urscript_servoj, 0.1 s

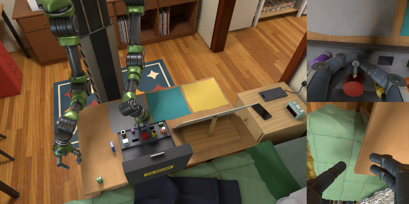R joints 35 11 102 -26 -78 -116, 520 -551 86, 31 -3 -95, 9 100 0, 41, tips 0 -30 146, 12 29 147, -12 29 147. L joints -42 37 59 -37 -105 -79, 565 -126 47, -2 -4 -100, 41 91 -4, 2, tips 0 11 145, 12 -9 146, -12 -8 147. Torso joints 619. Base. Camera 1204 -511 1198, -51 38 -77, 63 78 -4
servoj([0.6073, 0.1999, 1.7804, -0.4602, -1.3648, -2.0200]) # right
rq_move(171) # right
set_thumb([0.000, -0.030, 0.146]) # right
set_index([0.012, 0.029, 0.147]) # right
set_middle([-0.012, 0.029, 0.147]) # right
servoj([-0.7317, 0.6440, 1.0212, -0.6504, -1.8261, -1.3761]) # left
rq_move(250) # left
set_thumb([0.000, 0.011, 0.145]) # left
set_index([0.012, -0.009, 0.146]) # left
set_middle([-0.012, -0.008, 0.147]) # left
set_torso([0.619])
set_base([0.000, 0.000, 0.0000])

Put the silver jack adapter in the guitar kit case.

set_thumb([0.000, -0.029, 0.146]) # right
servoj([-0.7321, 0.6433, 1.0189, -0.6501, -1.8229, -1.3741]) # left
rq_move(255) # left
set_thumb([0.000, 0.008, 0.144]) # left
set_index([0.012, -0.006, 0.145]) # left
set_middle([-0.012, -0.007, 0.146]) # left
